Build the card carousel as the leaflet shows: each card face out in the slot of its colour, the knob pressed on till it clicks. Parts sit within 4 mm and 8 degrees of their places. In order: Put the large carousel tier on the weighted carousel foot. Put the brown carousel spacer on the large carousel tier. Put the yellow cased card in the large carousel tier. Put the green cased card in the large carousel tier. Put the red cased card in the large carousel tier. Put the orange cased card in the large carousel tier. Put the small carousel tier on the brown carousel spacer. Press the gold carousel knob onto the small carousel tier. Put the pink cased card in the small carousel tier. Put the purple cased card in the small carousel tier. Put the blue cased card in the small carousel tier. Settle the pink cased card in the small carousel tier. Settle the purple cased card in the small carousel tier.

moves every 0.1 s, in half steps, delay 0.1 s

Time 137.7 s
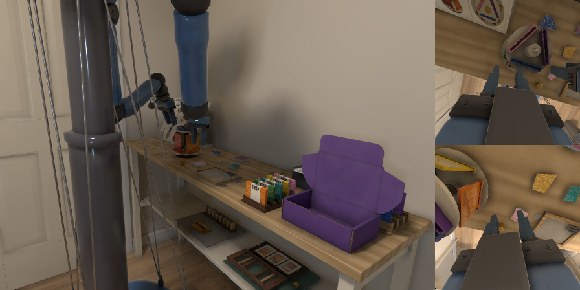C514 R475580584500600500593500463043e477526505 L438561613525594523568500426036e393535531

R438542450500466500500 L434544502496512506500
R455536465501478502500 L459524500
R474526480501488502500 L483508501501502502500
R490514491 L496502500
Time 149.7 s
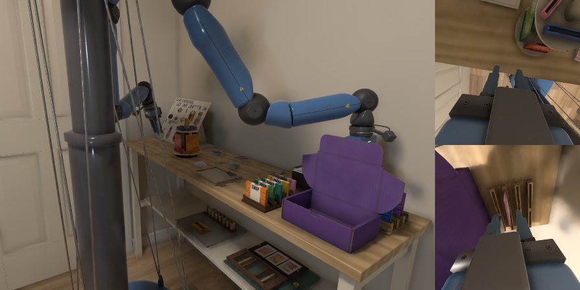C514 R608572455504600494582500557036e526521463 L423571613524595518559500419036e392535527

R502500499500500500479
hold
R500498500
hold
hold
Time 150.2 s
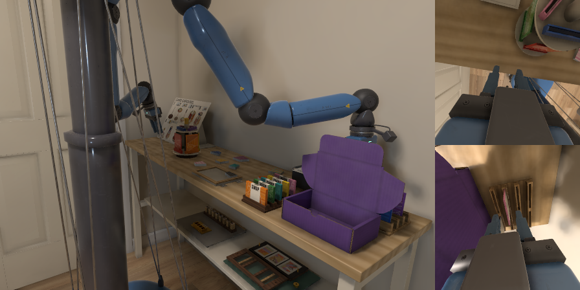C514 R608572455504600494582500557029e526521463 L423571613524595518559500419036e392535527

hold
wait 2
R500504500
R498512501
R498522501
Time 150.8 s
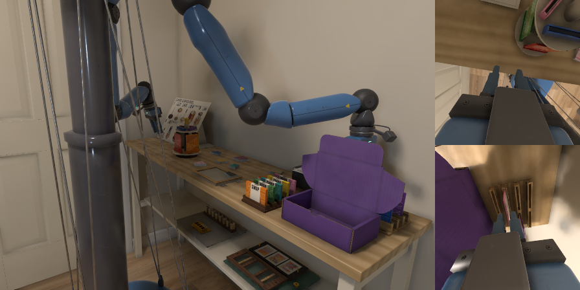C514 R608573455504600494582500557015e526521463 L423571613524595518559500419036e392535527

R498530501
R498532501
R500526500
R500518500
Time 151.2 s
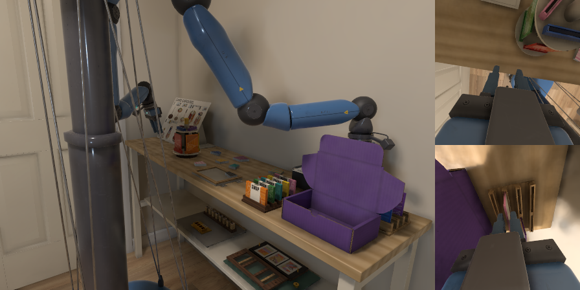C514 R608579455504600494582500557015e526522463 L423571613524595518559500419036e392535527

hold
hold
hold
R500498500499500498485
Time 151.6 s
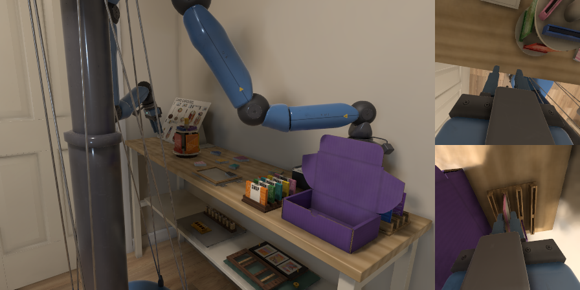C514 R608581455504600494582500557015e525522463 L423571613524595518559500419036e392535527

hold
R500500500
hold
hold
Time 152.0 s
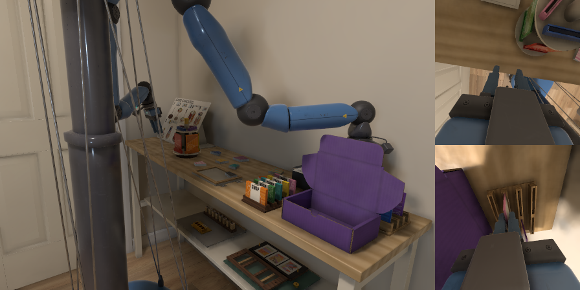C514 R608581455505600494582500557004e525522463 L423571613524595518559500419036e392535527

hold
R500494500
R500482500
R500468500
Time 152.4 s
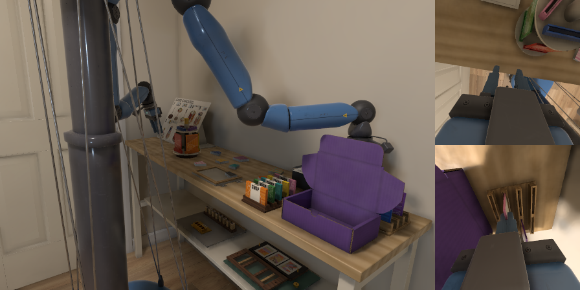C514 R608580455505600494582500557003e525522463 L423571613524595518559500419036e392535527

R498454501
R493450514502506499500
R482452536504516498500
R470456563507524495500
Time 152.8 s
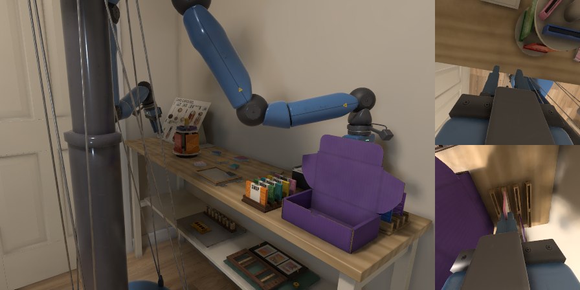C514 R607570457505600495584498554003e525522463 L423571613524595518559500419036e392535527

R459458584508528494500
R452462598510530494500
R450466603513532495500
R448470604513532495500
